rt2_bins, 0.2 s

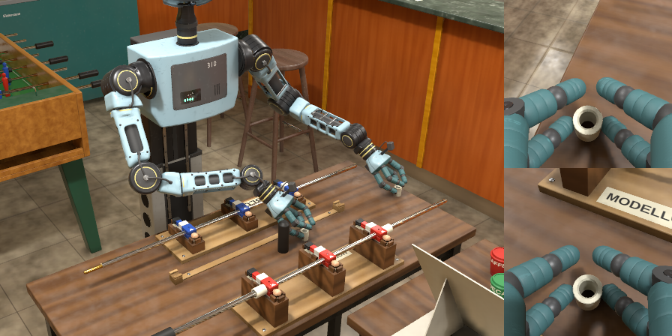R 505 104 883, 72 40 -57, 48 -88 0, 9, tips 19 -14 129, 19 11 129, -19 19 131, -19 -19 131. L 496 519 881, 78 24 -58, 30 -95 0, 7, tips 19 14 129, 19 -9 128, -19 -19 131, -19 19 131. Base. Camera 1645 -957 1922, -70 53 -48, 60 80 0

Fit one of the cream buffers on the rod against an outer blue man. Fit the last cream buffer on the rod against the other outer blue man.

0 123 126 144 132 129 126 212 128 128 128 128 128 128 128 128 128 128 128 128 129 133 142 123 131 132 205 128 128 128 128 127 128 128 128 128 128 128 128 128 128 128
